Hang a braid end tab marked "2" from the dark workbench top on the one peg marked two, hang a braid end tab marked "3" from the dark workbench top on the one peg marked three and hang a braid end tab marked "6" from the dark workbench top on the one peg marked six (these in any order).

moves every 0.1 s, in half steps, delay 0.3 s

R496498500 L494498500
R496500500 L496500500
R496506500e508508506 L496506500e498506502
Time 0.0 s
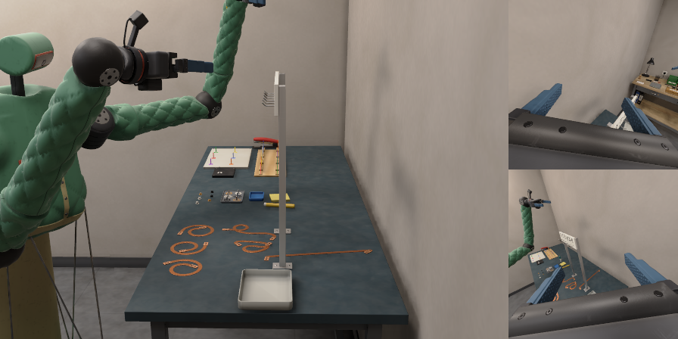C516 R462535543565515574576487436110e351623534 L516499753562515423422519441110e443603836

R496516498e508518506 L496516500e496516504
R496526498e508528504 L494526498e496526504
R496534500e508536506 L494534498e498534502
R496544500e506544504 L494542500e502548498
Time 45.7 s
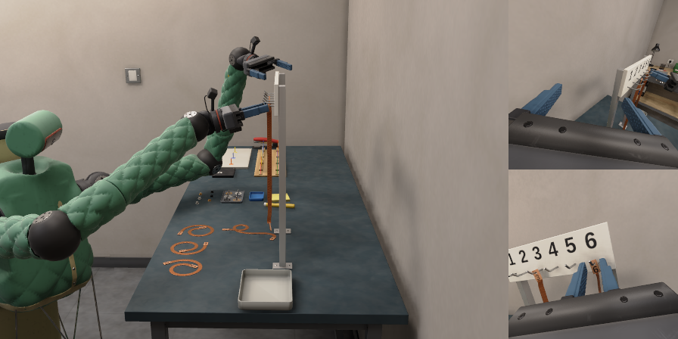C516 R503575657597478513514500401024e374631559 L516562753562515423422519441110e442665837

R408506474496496524500e430448454
R406512466496494530506e420446452
R412516458494492534500e414450452
R424520456494490534505e420458460
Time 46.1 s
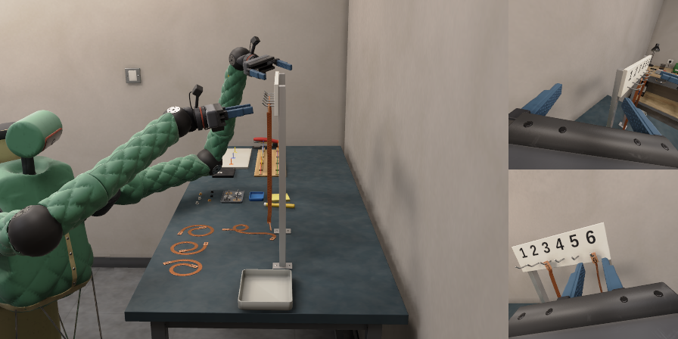C516 R490576655598488515515500401032e365625553 L515562753562515423422519441110e442665837

R438518456494490530500e428466466
R452516458494490528504 L498496500
R460514464494492524500
R468512470496492520503
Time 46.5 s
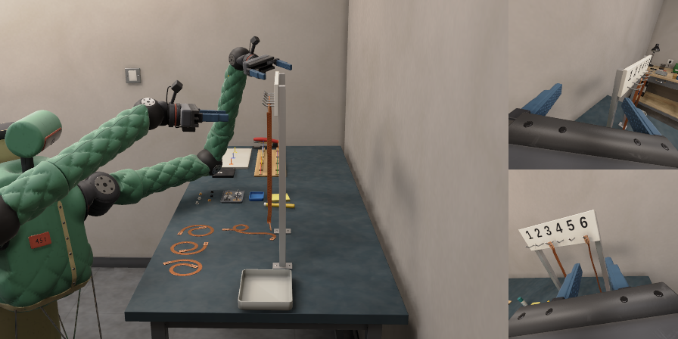C516 R473580646597511520520500402043e347614542 L515562753562515423422519441110e442665837

R474510476496494516500
R480506480496496512500
R488502490
R494498496500498502500
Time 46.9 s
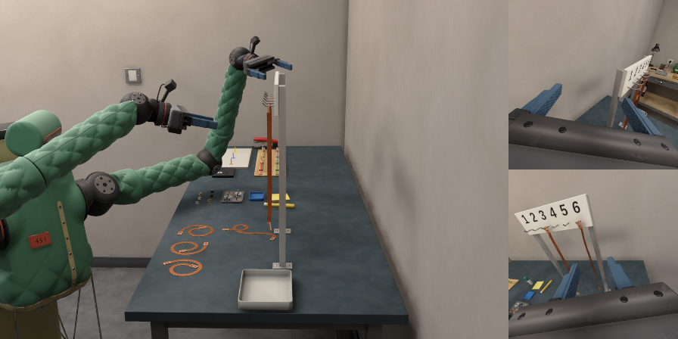C516 R466584639593527525526500404050e336611537 L516562753562515423422519441110e442665837

hold
hold
hold
R496490500e506492504 L496490500e502496498
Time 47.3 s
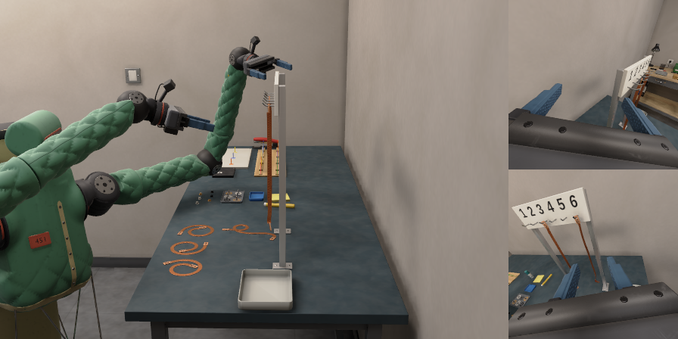C516 R464584637591531527528500404050e333611535 L516562753562515423422519441110e442665837

R496478500e508480504 L496478500e502484498
R496462500e510468504 L494462500e504472496
R496454500e510462504 L494452498e502460498
R496444498e510458506 L496444498e490442508
R496444498e512458506 L496444500e488440510
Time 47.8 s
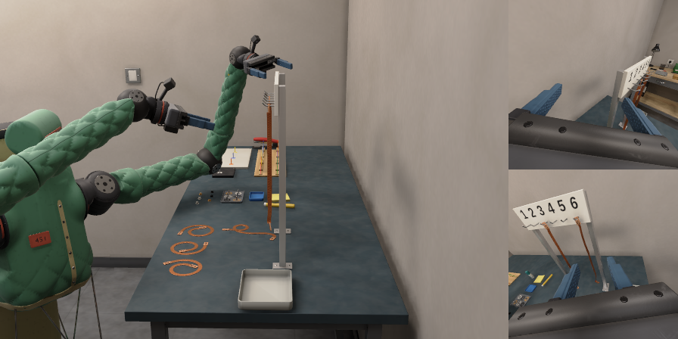C516 R464583637591531527528500404050e333608535 L516560753562515423422519441110e442663837

R496446500e512456506 L496444500e494446506
R496452500e512460504 L496450500e502458498
R498456500e512462504 L498454500e504462496
R498454500e512460504 L498454500e504460498
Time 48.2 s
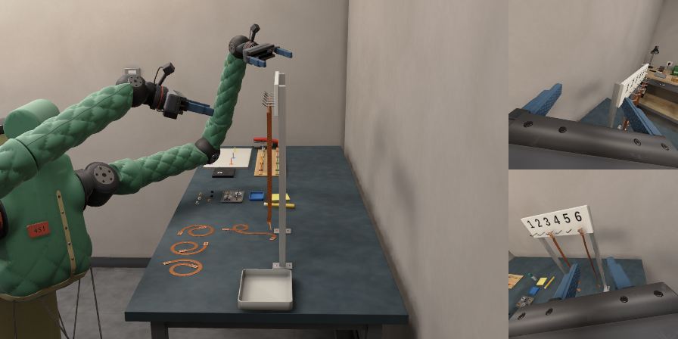C516 R464572637591531527528500404050e333599536 L515550753562515423422519441110e440651839

R496454500e510460504 L496454500e506462496
R494456500e510464504 L494456500e504464496
R496460498e510466502 L494458500e504468496
R496458500e512464502 L496456500e504464496
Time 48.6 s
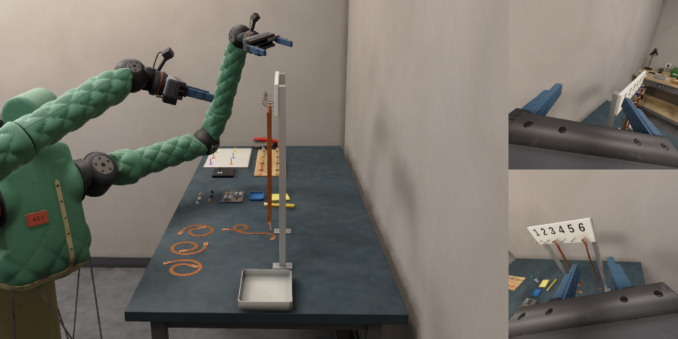C516 R464563637591531527528500404050e333590536 L516541753562515423422519441110e440642839

R496454500e512460504 L498454498e504460496
R496454500e512460504 L494454500e504460496
R496460498e510462502 L494460500e514474488
R496472500e510474502 L496472500e518488484
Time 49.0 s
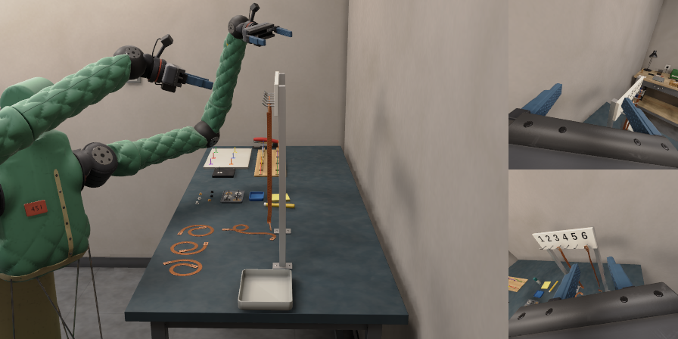C516 R464556637591531527528500404050e333581536 L515533753562515423422519441110e440634838

Re512492502
Le502500502
hold
hold
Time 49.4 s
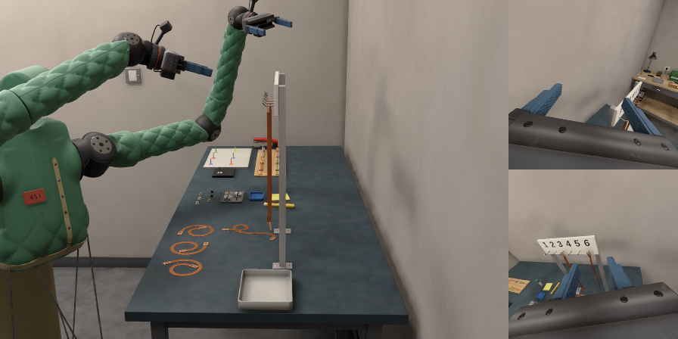C516 R464547637591531527528500404050e333573535 L515525753562515423422519441110e443628836

hold
L486508494502506502500
R496496498 L480524490506512506495
L474540484510518508500
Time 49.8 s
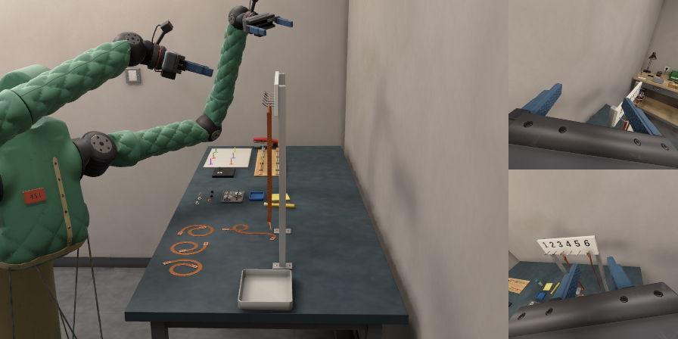C516 R464547637591531527528500404050e333573535 L516525753562515423422519441110e442628837

L468550482514524510495
L462558480516528510500
L458560478516528510497
L456564476518530510500
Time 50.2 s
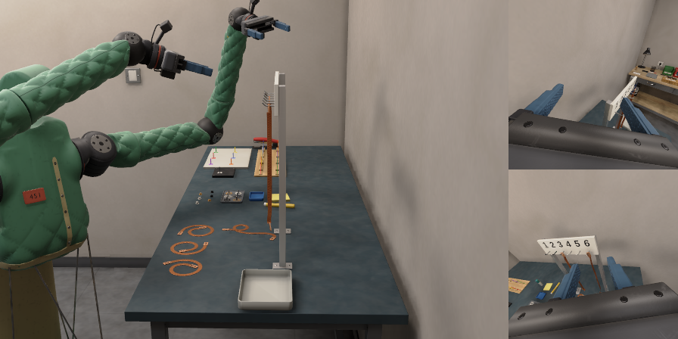C516 R464547637591531527528500404050e333573535 L513530751555520419417518448105e445632834

L456562478518530508496
L456564480520532508500
L456564480520532506496
L456562482520530506500
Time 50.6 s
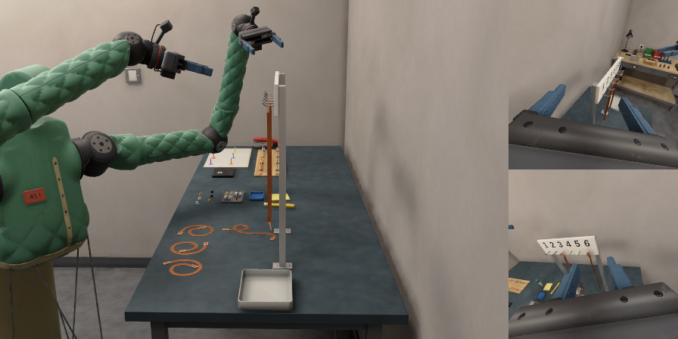C516 R464547637591531527528500404050e333573535 L505543747537532413407517467098e449639829

L456564482520530504496
L456564482520532504500
L458564482520532502496e498518498
L460562484522530500500e488510512
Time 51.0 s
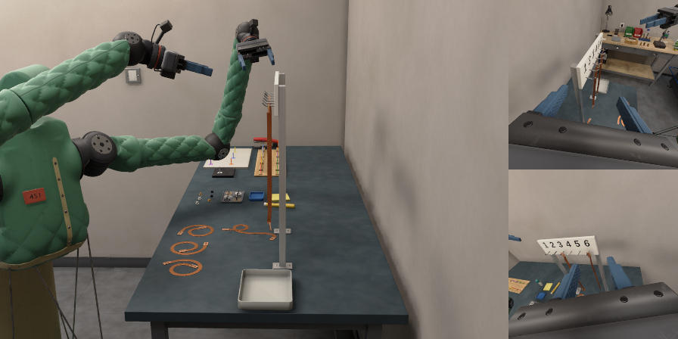C516 R464547637591531527528500404050e333573535 L497557743516545412402515490090e452646825

L458562484522530498497e480498524
L458564484522532498500e480496524
L460562486520530498496e478494526
L462564486520530496500e484500518
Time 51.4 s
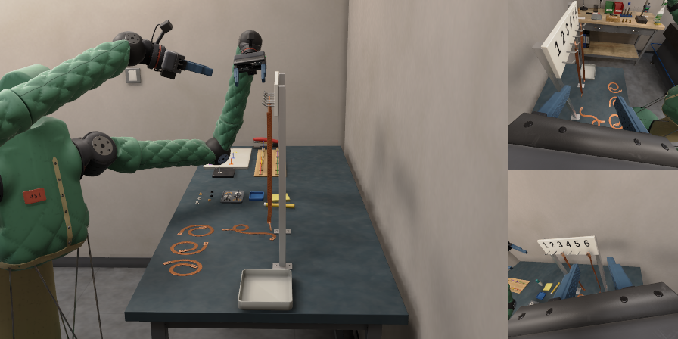C516 R464547637591531527528500404050e333573535 L490569740499556417402514511082e451650825

L462566486520532494495e486498516
L464568486518532494500e478490526
L464570488518532494496e480492522
L466572488518532492500e488500512
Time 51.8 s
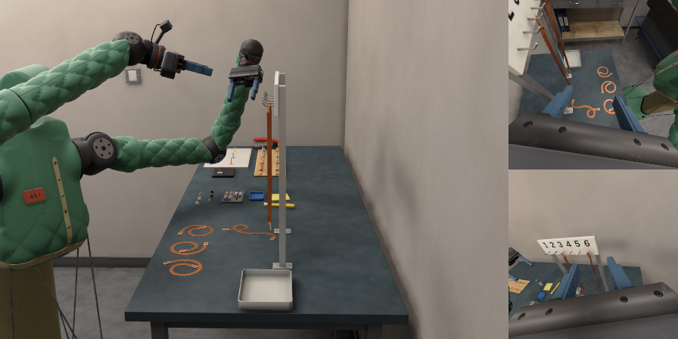C516 R464547637591531527528500404050e333573535 L482585736481569430408512536075e447650829

L470574488518532490494e490498510
L470582488516532490500e484498516
L472584488516532490495e482494520
L474586490516532490500e488502512
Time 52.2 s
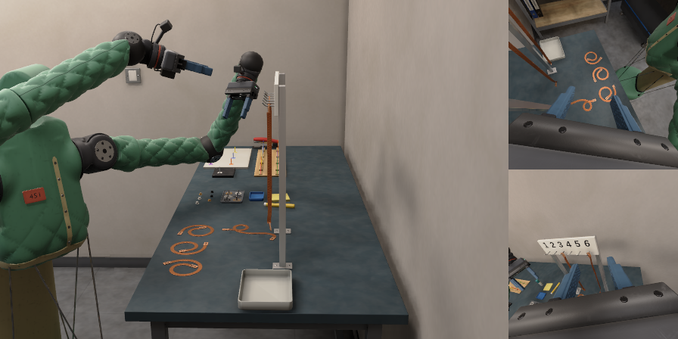C516 R464547637591531527528500404050e333572535 L475600733471578445419510558066e444650832

L476592490516534488493e496514500
L480596490512534488500e496528496
L484602490512532488493e492528500
L486606492512532488500e488522506
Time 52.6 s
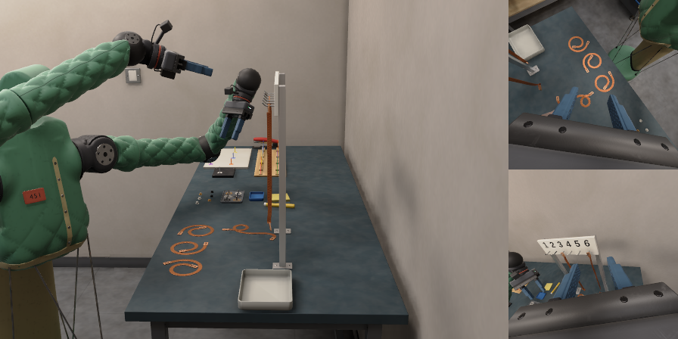C516 R464547637591531527528500404050e333573535 L470618731466586463436507576055e441651835

L488608492510532486494e486520506
L490606492508532488500e488528502
L490606492508530488495e488528502
L492608492506530488500
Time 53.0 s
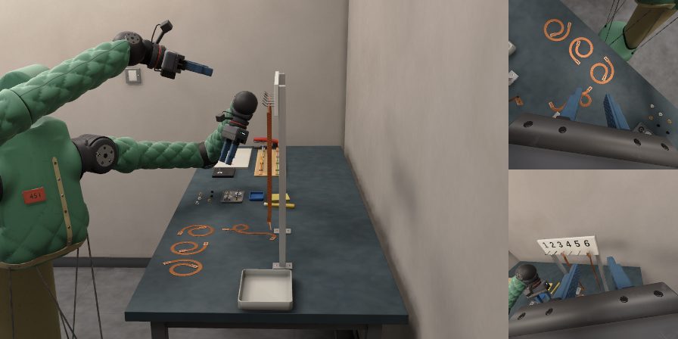C516 R464547637591531527528500404050e333573535 L467640729466592479456504590041e439658835

L492602494506528488497e486512508
L494596496504526490500e486472520
L494586496504524492500e490462524
L496576498502520494500e494460518
